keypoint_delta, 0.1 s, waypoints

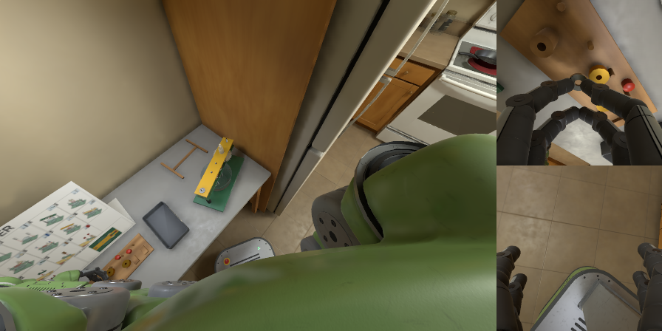R 315 1094 -167, 37 88 -29, -49 -8 -87, 126, tips 18 -74 147, 18 74 147, -18 74 147, -18 -74 147. L -544 741 -67, 23 97 6, -21 -1 98, 6, tips 18 8 147, 18 -14 147, -18 -6 146, -18 6 146. Base. Head -20 60. Camera 1661, 0 87 50, 100 0 0

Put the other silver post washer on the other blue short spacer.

R501500500498500502498501502i500500500m500500500r500500500 L524469595503499492501499503t500490496i500515494m500512494r500488495 B500500500 E502498
